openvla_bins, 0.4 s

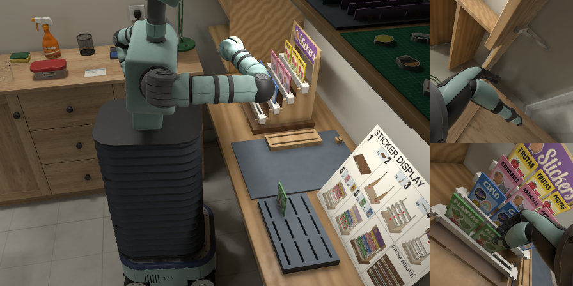R 157 -234 1668, 3 76 65, 98 -15 13, 1, tips 12 32 105, 19 46 106, 4 46 106. L -185 -183 2041, 46 43 78, -64 77 -4, 81, tips 13 10 103, 18 -89 104, 3 -90 105. Base. Camera 1844, -1 -79 -62

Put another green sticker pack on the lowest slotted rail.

128 129 128 128 128 128 14 129 123 129 129 132 129 128 132 129 128 128 128 128 128 128 255 128 128 128 128 128 128 128 128 128 128 128 128
